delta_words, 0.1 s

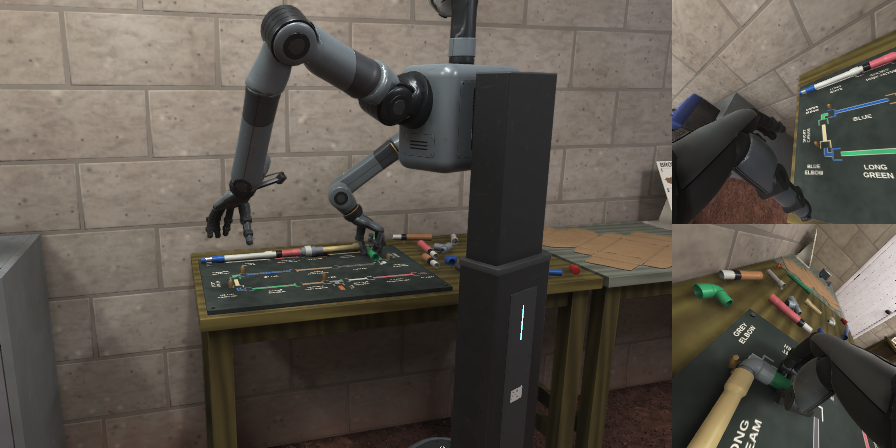R 113 513 1801, 1 100 1, 98 -1 20, 12, tips 13 31 122, 25 59 124, 6 61 125, -14 43 56. L -258 363 1413, 0 100 0, 72 0 -69, 96, tips 17 13 122, 29 -106 123, 6 -107 125, -18 -107 121. Base. Camera 543, 0 23 97, 100 0 0

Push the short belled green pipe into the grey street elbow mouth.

R left 1 away 1 tipaway 0 close 12t501508498i500496499m500496498r500500500 L near 1 tipaway 0 B500500500
